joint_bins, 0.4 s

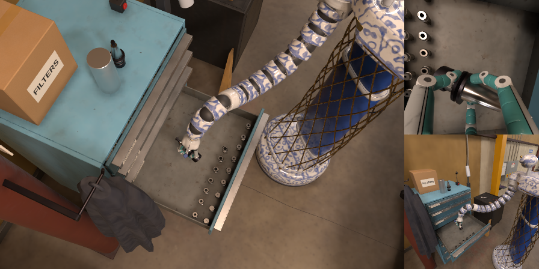R joints -25 17 6 16 8 -34 88, 899 59 196, 25 9 -96, 35 -94 1, 36, tips 0 -29 145, 10 0 140, -35 18 147. Torso joints 836. Camera 1083 645 2008, -15 -33 -93, -93 35 2

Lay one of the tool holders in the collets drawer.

136 127 124 116 135 143 115 37 128 128 128 128 128 128 128 128 128 128
